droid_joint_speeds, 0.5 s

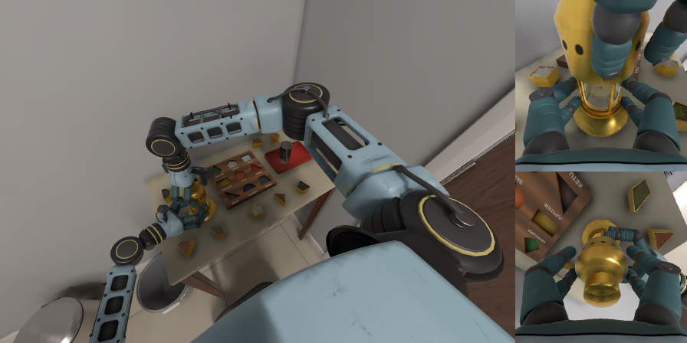R joints 92 20 -99 89 92 -82 -67, 478 -35 123, 0 0 -100, -71 70 0, 67, tips 18 -41 131, 19 42 131, -19 42 131, -19 -42 131. L joints 4 13 -22 95 78 -50 19, 476 -25 48, 34 -90 -28, -94 -35 0, 44, tips 19 30 130, 19 -30 131, -19 -38 131, -19 38 131. Torso joints 694. Base. Head -33 50. Camera 118 -42 589, 53 -35 -77, -54 -84 0

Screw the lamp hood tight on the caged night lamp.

[0.01, 0.00, 0.00, -0.01, 0.02, 0.00, -1.06, 0.57, 0.001, 0.022, 0.000, 0.000, -0.024, -0.001, 0.000, -0.024, -0.001, 0.000, 0.026, -0.001, 0.00, 0.00, 0.00, 0.01, -0.01, 0.00, 0.01, 0.74, 0.000, 0.000, 0.000, 0.000, 0.000, 0.000, 0.000, 0.000, 0.000, 0.000, 0.000, 0.000, -0.003, 0.000, 0.000, 0.000, 0.00, 0.00]
